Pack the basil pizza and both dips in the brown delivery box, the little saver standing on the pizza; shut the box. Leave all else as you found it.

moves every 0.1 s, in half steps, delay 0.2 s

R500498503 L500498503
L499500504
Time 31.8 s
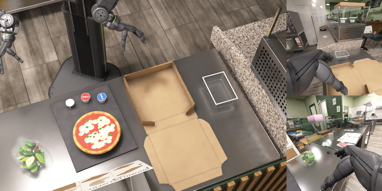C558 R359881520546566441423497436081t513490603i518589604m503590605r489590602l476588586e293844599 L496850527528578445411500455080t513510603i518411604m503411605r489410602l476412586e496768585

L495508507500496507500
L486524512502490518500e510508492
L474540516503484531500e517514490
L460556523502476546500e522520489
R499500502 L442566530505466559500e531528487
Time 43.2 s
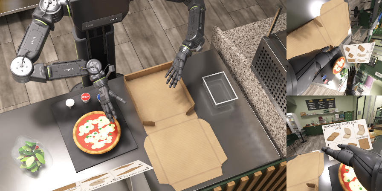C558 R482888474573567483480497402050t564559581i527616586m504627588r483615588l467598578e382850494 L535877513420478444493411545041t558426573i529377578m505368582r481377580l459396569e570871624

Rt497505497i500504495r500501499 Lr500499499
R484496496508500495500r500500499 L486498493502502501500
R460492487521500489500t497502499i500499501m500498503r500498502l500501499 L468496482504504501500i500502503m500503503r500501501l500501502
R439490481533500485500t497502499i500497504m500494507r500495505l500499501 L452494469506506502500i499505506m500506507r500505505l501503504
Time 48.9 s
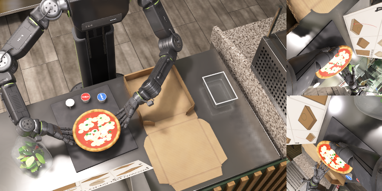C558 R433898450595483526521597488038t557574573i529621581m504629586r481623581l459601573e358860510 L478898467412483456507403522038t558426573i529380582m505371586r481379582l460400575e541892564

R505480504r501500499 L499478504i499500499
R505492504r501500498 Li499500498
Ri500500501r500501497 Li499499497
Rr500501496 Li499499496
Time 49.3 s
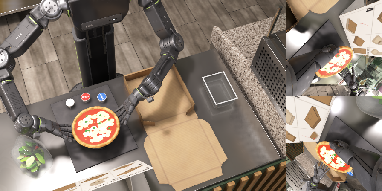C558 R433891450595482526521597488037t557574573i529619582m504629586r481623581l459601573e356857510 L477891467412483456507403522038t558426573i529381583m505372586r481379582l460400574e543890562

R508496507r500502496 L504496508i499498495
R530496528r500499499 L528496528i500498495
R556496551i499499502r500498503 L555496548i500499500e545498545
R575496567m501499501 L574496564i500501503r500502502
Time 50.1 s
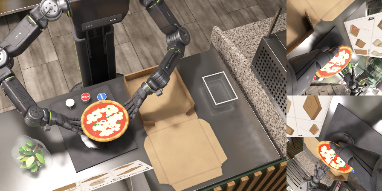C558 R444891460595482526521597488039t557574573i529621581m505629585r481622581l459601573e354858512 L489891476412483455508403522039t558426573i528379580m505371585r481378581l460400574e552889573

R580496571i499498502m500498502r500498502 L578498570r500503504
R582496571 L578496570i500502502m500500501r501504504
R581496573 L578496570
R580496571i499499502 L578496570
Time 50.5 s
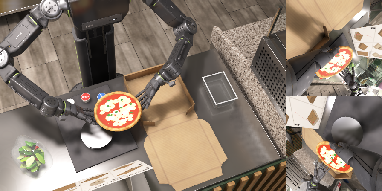C558 R458891471595482526521597488038t557574573i528619582m505629586r481622581l459601573e355857511 L503891488412483455507403522039t558426573i528380581m504370585r481378581l460399573e560887587

R580496571r501499502 L577496569m500501501
R580496571 L577496569
R580498571e551492461 L577496569r500501501
R580498571i500499501 L578498570
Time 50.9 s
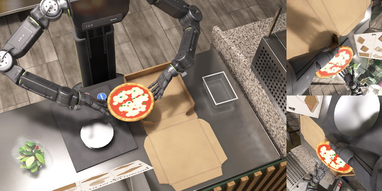C558 R473891484595482526521597488038t557574573i528620582m505628586r481621582l459601573e360859508 L517891500412483455507403522038t558426573i528381582m505371586r481380583l460399573e567882601

R580498571500500500500 L578496570m500501501r500501501
R580496571m500501500e578470450 L577496569r500500501
R580496573r500497503e574510468 L577496569
R579496574e567566493 L577498569
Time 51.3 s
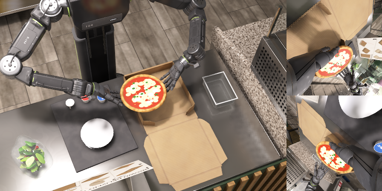C558 R487891496595482526521597488037t557574573i528619583m505628587r481622582l459601573e369856501 L532891512412483455507403522038t558426573i529380582m505371586r481380583l460399573e571874614

R573496568e559600514 L571496567
R550496544i499499501e540584519 L546496547
Rr500499501e520548514 Lm500500499
L502496507i499500500r500503503
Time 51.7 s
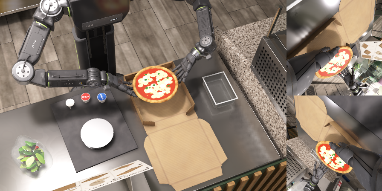C558 R501891508595483527521597488038t557574573i529620582m505629586r481620583l459601573e381863498 L546891524412483456507403522038t558426573i529381582m505372587r481378581l460399573e572865624

Li499500500
Rr501499501 Lm500499500
Li500500501r501502502
R498502499m500499501 L497500503
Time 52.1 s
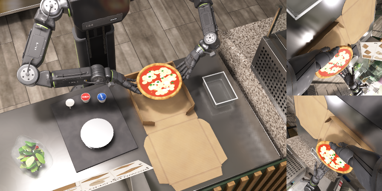C558 R504890511595483526521597488038t557574573i528620582m505629586r481620583l459601573e384869499 L549891527412483456507403522038t558426573i528380582m505372586r481379583l460399573e573863626

R498520499e501518509 L495518502r501501501
R498538499r500500501e500534517 L494538500500500500500
R500546500498500506500r500501500e507544522 L488546498502500494500i500501501m500502502
R506544502495500513500e516544521 L484544496505500487500
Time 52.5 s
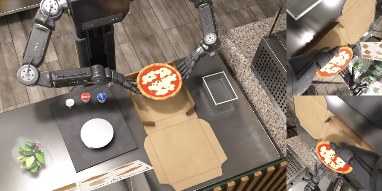C558 R505891511595483526521597488038t557574573i528620582m505629586r481620583l459601573e384869500 L549892527412483456507403523039t558426573i528380582m505370585r481380583l460399573e572864626

R511538504492502521500i500499501r500498502e525540518 L480536497508500479500m499502502
R514534507491502524500m499499501e533536515 L478530496509500476500r500500501
R514530507491502524500e536534513 L478526496509500476500
R514526507491502524500e537534514 L479522494509500476500r500500501
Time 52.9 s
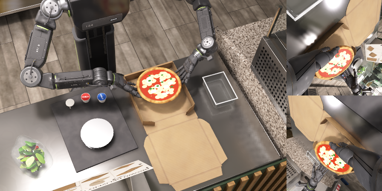C558 R506899511596490527514598485038t557574573i528620582m505629586r481622581l459601573e386877503 L548900526411490456501402520038t558426573i529380581m505371586r481380583l460399573e572866625

R513522505492502522500m500501499e537534514 L479522494508500478500i500502502
R513522505492500521500m501501499r500499500e539532517 L479520494508500479500r500502502
R512520507492500521500r500499500e539532517 L480520497508500479500
R512520507492500521500i500500501r500498500e540530519 L480518497508500479500r500501501
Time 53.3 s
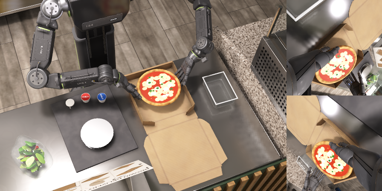C558 R509905512596507526499598479037t557574573i528619582m504628587r481621583l459601573e392882505 L545905525411507456485402514038t558426573i529380581m505372586r481378582l460399573e573863623

R512520507492502521500r500499499e542528520 L481518495508498479500r500501500
R512522507492502521500i500499501r500499498e540518513 L481518495508498479500m500499499r500500499
R509518505493502523500r500501498 L484514496508500478500
R507514505493500525500i500498503m500498502r500501500 L486510497509500476500r500500498
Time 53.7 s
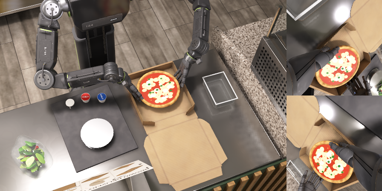C558 R511909513594521526486596474039t557574573i529621581m505630585r481620583l459601573e399887508 L542909525412521456473404509037t558426573i528381582m504372587r481379583l460399573e574863621

R503510503491500524500r500500502 L488508498510500474500r500500498
R503510503490500526500m500498502r500500501 L490508498510500474500i500499500r500498496
R503512503490500526500r500500501 L490508498510500474500m500498497r500497494
R503510503489500528500i500500499m500498503e548472482 L490510498510500474500m500497497r500496493
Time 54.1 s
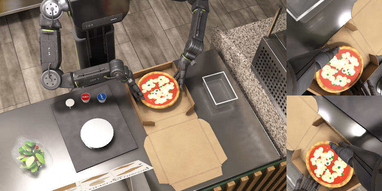C558 R513912514591535524473591470038t557574573i529620581m505629585r481621581l459601573e406887507 L540912524417536458459409504037t558426573i528381583m505373588r481380584l460399573e574864618

R505510504489500528500e548460475 L490510498510500474500m500497497r500498496
R503510503490500526500i500501499e545460476 L491508496509500476500m500497497r500500499
R502506501496500518500m499500500 L494506498506500483500
Rm500501499 L496502500r500500499
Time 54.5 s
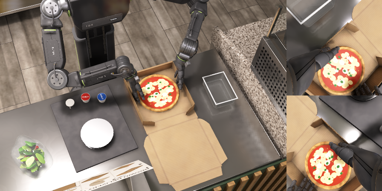C558 R514914514584551521458583464037t557574573i528619583m505628587r481621582l459601573e414882505 L539915524424551461445417499038t558426573i529380582m505372587r481378582l460399573e574866615

Lm499501501
hold
hold
hold
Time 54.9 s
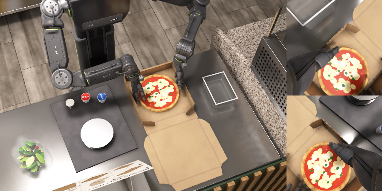C558 R514916514579558520452579462038t557574573i529620582m505629586r481621582l459601573e418879503 L539916523428558462439421496039t558426573i528380582m505370585r482381585l460399573e574868613

hold
R496500500 L496498500
R493500502 L494498500
hold
R496498500
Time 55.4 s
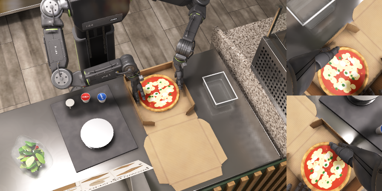C558 R514916514579558520452579462038t557574573i529620582m505629586r481621582l459601573e418879503 L539916523428558462439421496038t558426573i528380582m504371586r482381585l460399573e574868613

hold
Lr499497496
Lr499497495
R496488500501500496500 L497490501r499497496
R491472496507500492500e486490491 L497474501r500498497e510476495
R488456493513500488500e474480484 L499458502e516464497
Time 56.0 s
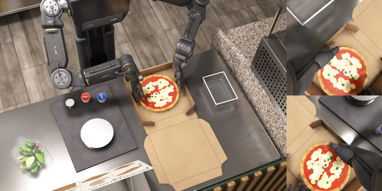C558 R514916514579558520452579462038t557574573i529620582m505629586r481621582l459601573e418879503 L538916523428558462439421496038t558426573i528380582m504371586r481381585l460399573e574868613

R486446491516500485500e468478482 L501444503499500502500
R479436488517500478500e456474479 L509434505496500509500r500498498
R469422486517500472500e439476481 L518422509493500519500
R461408485516500468500e424480486 L527414514490500526500
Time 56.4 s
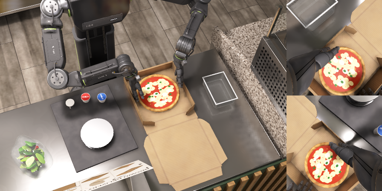C558 R513909513583551523457584468038t557574573i529620582m505629586r481621582l459601573e414877501 L539910523428558462439421496038t558426573i528380582m504371586r481381585l460399573e576863612

R454402485516500463500e417486494 L530408516489500530500
R460418487512498468500 L526424512488500526500
R473450492508498479500 L515452506492500516500
hold
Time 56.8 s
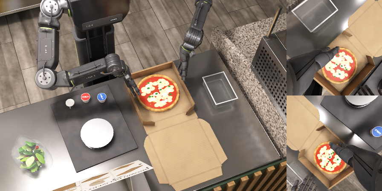C558 R507894510591533527473593477038t557574573i529620582m505629586r481621582l459601573e402873498 L543895525421546459450413500038t558426573i528380582m504371586r481379583l460399573e578851618

hold
hold
hold
hold
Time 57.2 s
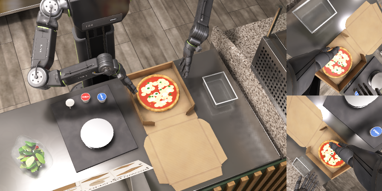C558 R504887509593524528481596480038t557574573i529620582m505629586r481621582l459601573e396872498 L545889526418538458456410503038t558426573i528380582m504371586r481379583l460399573e579845620

hold
L496498505
R497500503 L496498505
hold
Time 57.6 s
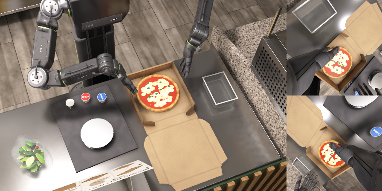C558 R504887509593524529482596480038t557574573i529620582m505629586r481621582l459601573e396872498 L545889526418538458456410503038t558426573i528380582m504371586r481379583l460399573e579845620

hold
hold
Lr500499499l499498498
Lt503508505i497504504m500507507
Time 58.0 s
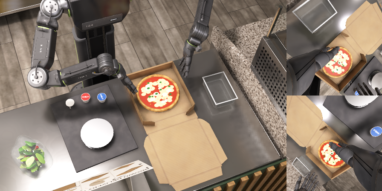C558 R504887510593524529482596480038t557574573i529620582m505629586r481621582l459601573e396873498 L545889526418538458456410503038t558426573i528380582m504371586r481379583l460399573e579844621

Lt502533521i491513513m499538520r502520515l501506506
Lt483560531i487523518m499576508r506559517l509532517
Lt457572526i488526517m501580475r510583490l519561504
Lt459555512m502554460r508566460l521560475
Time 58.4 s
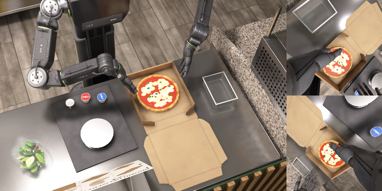C558 R504887510593524529482596480038t557574573i529620582m505629586r481621582l459601573e396873498 L545889526418538458456410503040t562444585i523387590m504393602r482389592l460401575e579844621

Lt468532500r505531457l511538463
hold
Lt492505498m500501495l503501493
Rm500501499l500502498 Lm500500496r500500498l501500497
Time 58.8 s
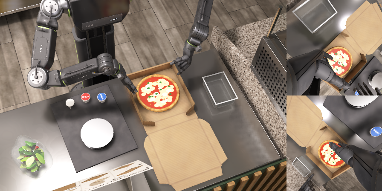C558 R504887510593524529482596480038t557574573i529620582m505629586r481621582l459601573e396873498 L545889526418538458456410503058t518508604i513410604m505463567r492466560l481467556e579844621

Rt504492505i497496504m500495505r500499501
Rt503467521i492487513m498460520r502483513l501494506
Rt484440531i487477518m499422507r507440516l510465517
Rt457427526i488474517m500418475r510418489l520437502
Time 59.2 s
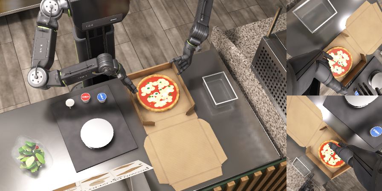C558 R504887510593524529482596480039t559570575i527618585m505626589r481620583l459602571e396873498 L545889526418538458456410503061t512510603i513411604m505463562r492466556l482468551e579844621

Rt458444513m502447457r508433460l521440473
Rt467468500r505469458l509464465
Rt486487497i499496501l504491475
Rt493495498r500500493l504500493
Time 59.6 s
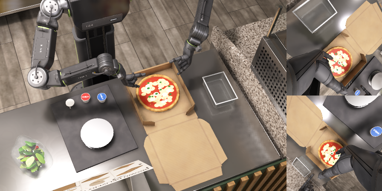C558 R504887510593524529482596480055t523497606i514591603m505538569r491535569l477534567e396873498 L545889526418538458456410503061t512510603i513411604m505463562r492466556l482467551e579844621

Rm500500499l501500496
hold
hold
hold
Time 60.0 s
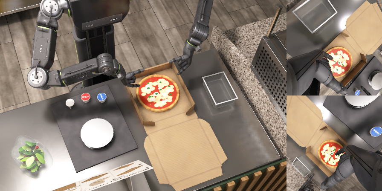C558 R504887510593524529482596480060t513490603i513588604m505536563r492534556l482532552e396873498 L545889526418538458456410503061t512510603i513411604m505463562r492466556l482467551e579844621

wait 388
R497490501e500490500 L497490501e501498498
R497476501e500476500 L497476501e501482498
R497458501e500460500 L497458501e501466498
R496448500e500450500 L497448503e501456498
R496448500e500448500 L497448503e501452498
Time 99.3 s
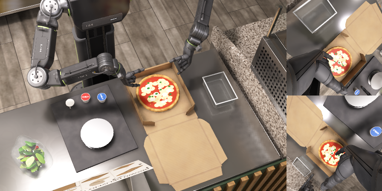C558 R504886510593524529482596480061t513489603i513589604m505536563r492534556l482532550e396871498 L545887526418538458457410503061t512510603i513411604m505463562r492466556l482467551e579843621

R497458501e500458500 L497458503e501462498
Re502476501 Le501480498
L497490501
hold
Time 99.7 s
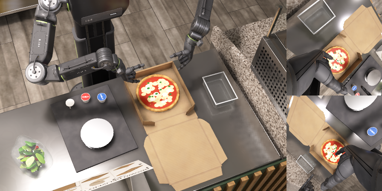C558 R504877509593524529482596480061t513489603i513589604m505536563r492534556l482532550e396862498 L545879526418538458456410503061t512510603i513411604m505463562r492466556l482467551e579834621

hold
hold
hold
hold
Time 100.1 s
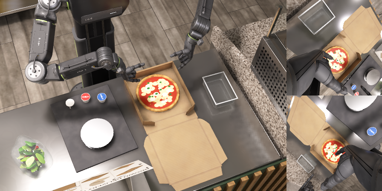C558 R504876509593524529482596480061t513489603i513589604m505536563r492534556l482532550e396861498 L545878526418538458456410503061t512510603i513411604m505463562r492466556l482467551e579833621

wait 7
R467518490485500507500t500504501i500497501
R437538479472500513500t500512502i499487502
R417552471461500518500t500517502i499482502
R411554471459500519500t500515501
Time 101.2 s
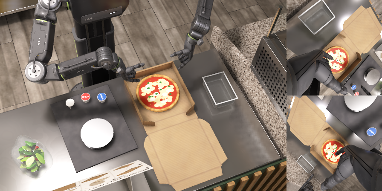C558 R503877509593525528481595478060t513490603i513588604m505536563r492534556l482532550e395861498 L545878526418538458457410503061t512510603i513411604m505463562r492466556l482467551e579833621

R411556469456500520500t500511500i500489500
R413556470458500521500t500510500i500490500e435488518
R412556471458500521500t500512500i500489500e434488522
R407554474458500521500t500510500i500488500e432490528
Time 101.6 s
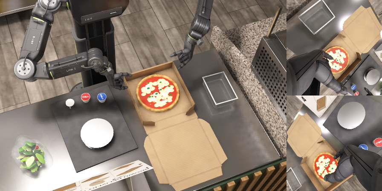C558 R488887503589541520471584455034t513507605i512570606m505536563r492534556l482532550e383860501 L544878526418538458456410503061t512510603i513411604m505463562r492466556l482467551e579833621

R401552480458500521500t500509500i500493500e427492535
R395548484459500519500t500500499e425488540
R388544492459500519500t501512497i502485496m500500499r500500499l500501499
R381540498459498519500t500502500i500498500m500501500r499500500
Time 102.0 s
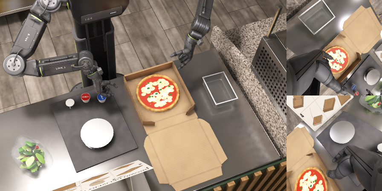C558 R472898498583556507461566435015t513519605i512557606m505536562r492534556l482532550e370858506 L545878526418538458457410503061t512510603i513411604m505463562r492466556l482467551e579833621

R376536507461500519500t500507499i501492498m500500499r500500499
R374530512461500518500t501517494i503486493m500500498r500500498l501500498
R372526516464500516500t499500501i499504501m500500501r500500501l501500501
R371526518464500516500m500500501r500500501
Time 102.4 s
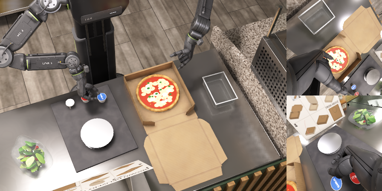C558 R451905496576565493456543421007t513524604i513550605m505537562r491534555l482533550e355855516 L545878526418538458456410503061t512510603i513411604m505463562r492466556l482467551e579833621

R373530519464500516500l500500501
R381532522467500515500t500496501
R410534524474498512500e469478548
R441536525482498508500i500501500e477506549
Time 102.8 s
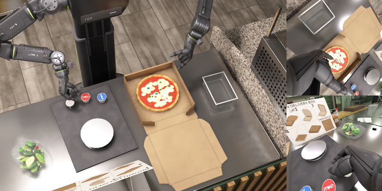C558 R428911498569569477452519414007t512526605i513553606m505537562r492534555l482533550e342846528 L544878526418538458456410503061t512510603i513411604m505463562r492466556l482467551e579834621

R462538522487500506500e485526550
R468538522490500505500e489530553
R470534523490502505500e489528553
R477524517e492520540
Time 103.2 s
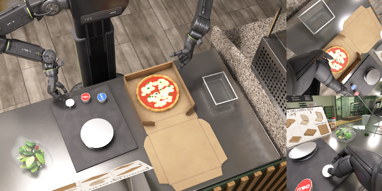C558 R415917502565569469453505412008t512525605i513554606m505537562r492534555l482533550e337844537 L544878526418538458456410503061t512510603i513411604m505463562r492466556l482467551e579834621

hold
R496504505
hold
hold
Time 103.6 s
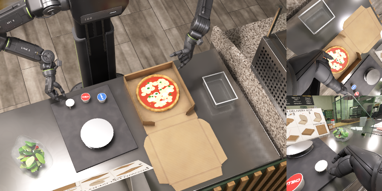C558 R411922504564569466452500412009t512525605i513554606m505537562r492534555l482533550e335848544 L544878526418538458456410503061t512510603i513411604m505463562r492466556l482467551e579834621

hold
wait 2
R501500503
hold
hold
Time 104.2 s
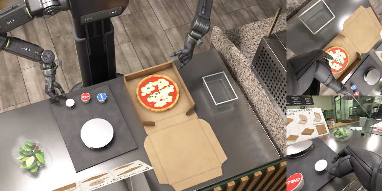C558 R411922504563569465452500412009t512525605i513554606m505537562r492534555l482533550e335848544 L544878526418538458456410503061t512510603i513411604m505463562r492466556l482467551e579834620

R499498502
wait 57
R507514498
R515526495
R520532493
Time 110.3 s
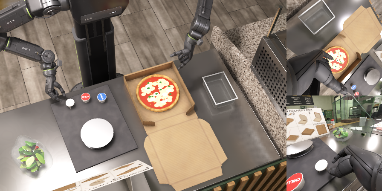C558 R411922504563569465452500412009t512525605i513554606m505537562r492534555l482533550e335849544 L544878526418538458456410503061t512510603i513411604m505463562r492466556l482467551e579834621

R520526493
R518518492
R515512493
R510506495
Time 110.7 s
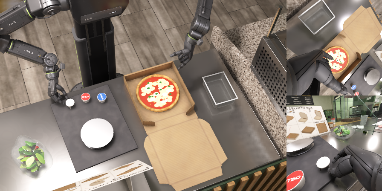C558 R414927503563569465452500412009t512525605i513554606m505537562r492534555l482533550e337855547 L544878526418538458456410503061t512510603i513411604m505463562r492466556l482467551e579834621

hold
hold
R499498502
hold
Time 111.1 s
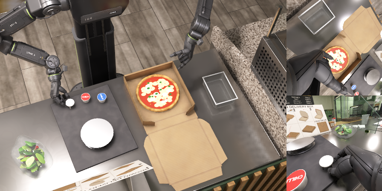C558 R417928502563569465452500412009t512525605i513554606m505537562r492534555l482533550e339859547 L544878526418538458456410503061t512510603i513411604m505463562r492466556l482467551e579834621

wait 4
Rt500505500i500495500
Rt500506500i501494500
Rt500506500i501493500
Rt500506500i501493500
Rt500506500i501494500
